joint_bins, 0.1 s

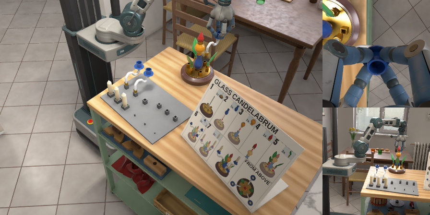R joints -13 -18 26 73 -1 82 -16, 592 265 192, 0 0 -100, 67 74 0, 21, tips 0 -20 155, 21 0 156, 0 21 156, -20 0 155. Torso joints 587. Base. Camera 1267 -898 1042, -47 51 -72, 74 67 0

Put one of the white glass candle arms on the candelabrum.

128 128 128 128 128 128 128 11 128 128 128 128 128 128 128 128 128 128 128 128 128 128 128 128
